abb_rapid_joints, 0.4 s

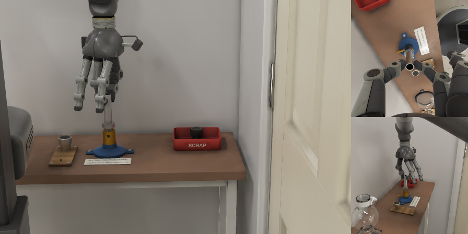R joints -24 61 -80 107 37 88 106, 504 -257 162, -2 1 -100, -88 48 2, 14, tips 0 -19 175, 30 95 176, 0 18 178, -30 95 177. Torso joints 747. Camera -972 -257 570, 95 -11 -31, -12 -99 -1
MoveAbsJ [-24.3,61.2,-80.4,107.4,37.2,88.4,106.4], vmax, fine, tool0;
g_MoveTo 13.9;
Set_thumb [0.0,-19.3,175.3];
Set_index [30.3,94.8,176.1];
Set_middle [0.0,17.9,177.6];
Set_ring [-30.3,94.9,176.5];
Set_torso [746.7];

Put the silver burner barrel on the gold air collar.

MoveAbsJ [-24.9,69.8,-86.9,107.5,40.5,99.0,137.7], vmax, fine, tool0;
g_MoveTo 0.9;
Set_thumb [0.0,-18.9,174.8];
Set_index [30.3,94.9,176.1];
Set_middle [0.0,16.4,177.1];
Set_ring [-30.3,94.5,176.7];
